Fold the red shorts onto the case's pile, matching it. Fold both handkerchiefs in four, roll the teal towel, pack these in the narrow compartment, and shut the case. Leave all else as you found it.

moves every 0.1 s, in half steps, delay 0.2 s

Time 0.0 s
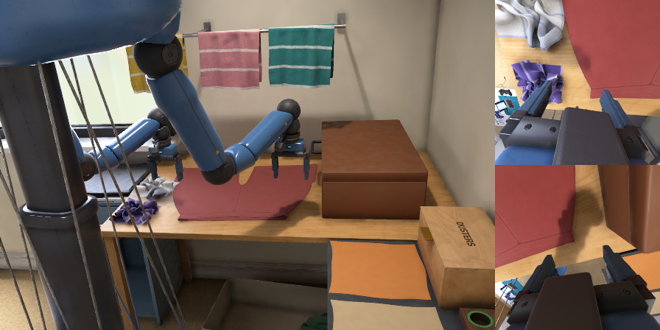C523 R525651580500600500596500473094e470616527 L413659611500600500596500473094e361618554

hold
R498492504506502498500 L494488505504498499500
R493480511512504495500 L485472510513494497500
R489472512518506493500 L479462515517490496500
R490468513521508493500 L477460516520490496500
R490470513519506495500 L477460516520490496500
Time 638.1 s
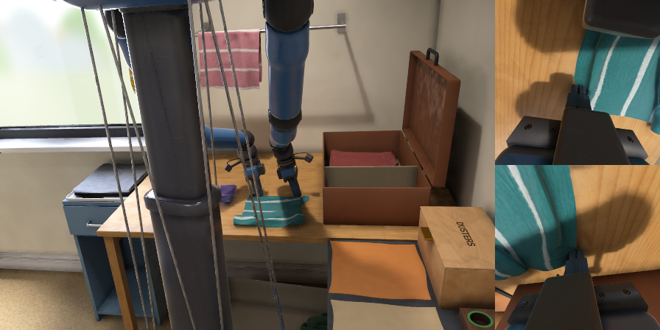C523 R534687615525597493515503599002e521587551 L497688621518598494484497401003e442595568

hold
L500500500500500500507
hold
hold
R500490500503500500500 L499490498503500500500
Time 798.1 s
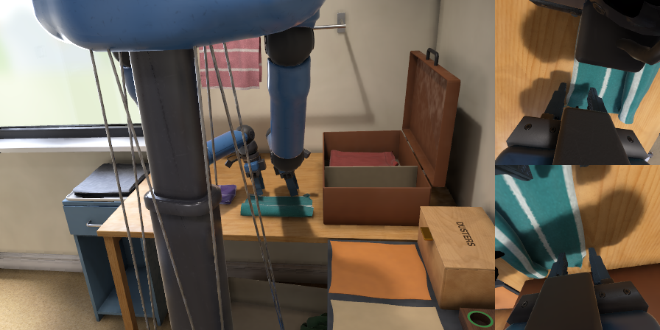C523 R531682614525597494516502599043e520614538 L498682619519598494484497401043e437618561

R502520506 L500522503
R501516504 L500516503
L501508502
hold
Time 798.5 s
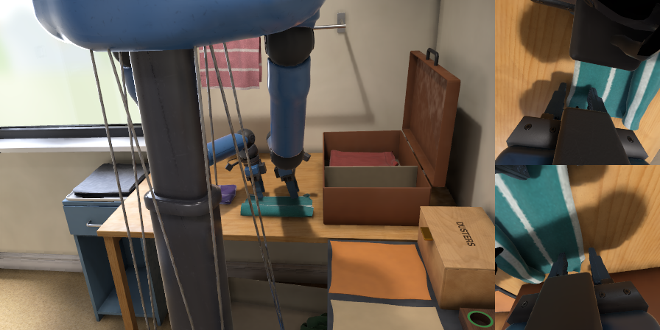C523 R531687615525597494516502599043e520613540 L498687619519598496485498401043e437618561

L500498500
R499500498
hold
hold
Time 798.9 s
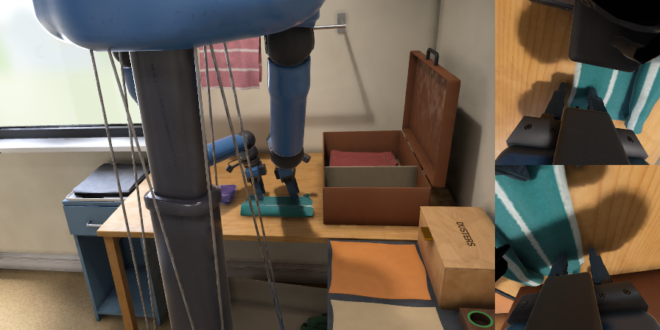C523 R531687615525597495516501599043e520613540 L498687620519598496485499401043e437618561

R500500500 L500502500
R500502500
L502502499
R500502500
L500502500
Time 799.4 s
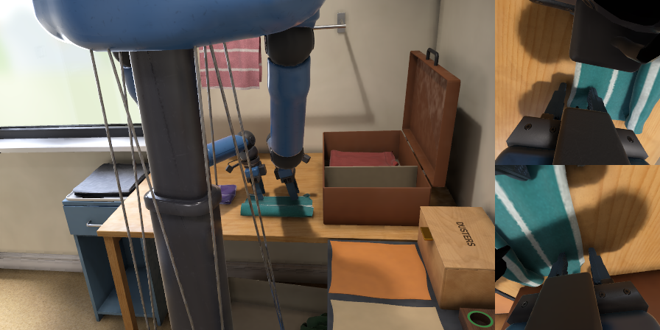C523 R531688615525597495516501599043e520613540 L498688620519598496485498401043e437618561

R502500499
R502502499 L500502500
hold
R500500500
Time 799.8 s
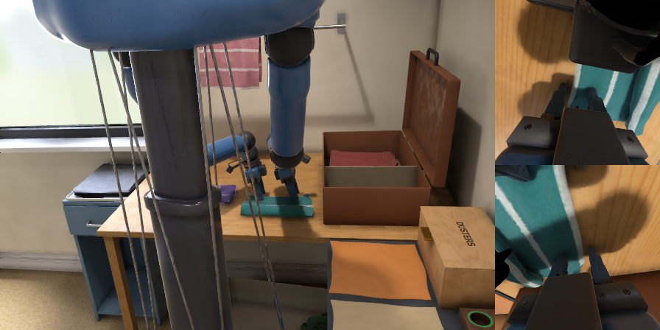C523 R531688615525597495516501599043e520613540 L498688620519598496485499401043e437618561

hold
hold
L500502500
R500502500
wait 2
L500504500
hold
R502504499
L500502500
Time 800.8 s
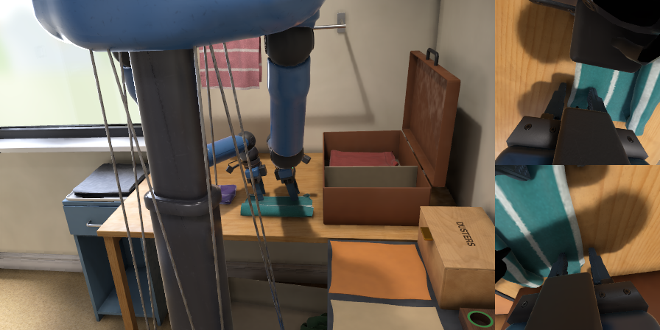C523 R531688615525597495516501599043e520613540 L498688620519598496485498401043e438617561

hold
hold
R500502500500500500494 L500502500500500500494
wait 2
R502504499
hold
R500502500
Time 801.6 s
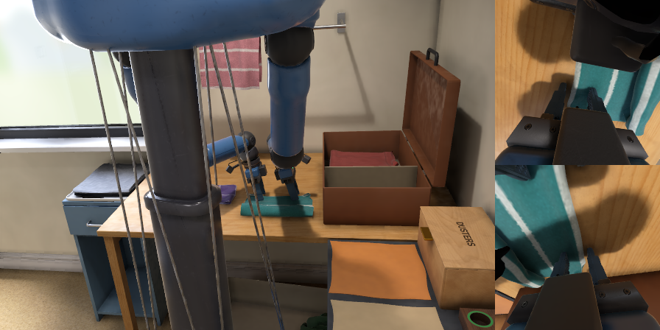C523 R532688615525597494516502599037e520613540 L498688620519598495485498401037e438617561

R500502500500500500494 L500502500500500500494
R501504502
hold
hold
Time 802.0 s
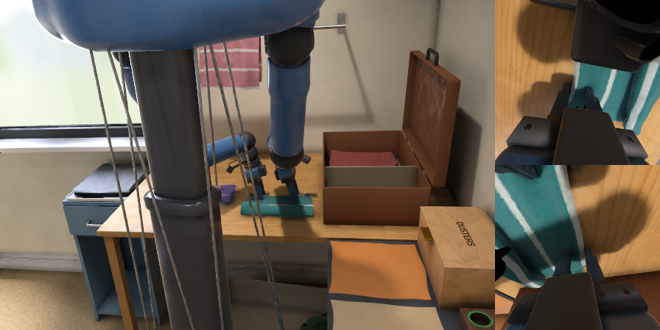C523 R531688615525597494516502599031e520613541 L498688620519598495485498401031e438617561

L500504500
hold
R500502500502500499494 L500504500500500500493
hold
R500504500500500500500 L500502500
L500502500502500499504
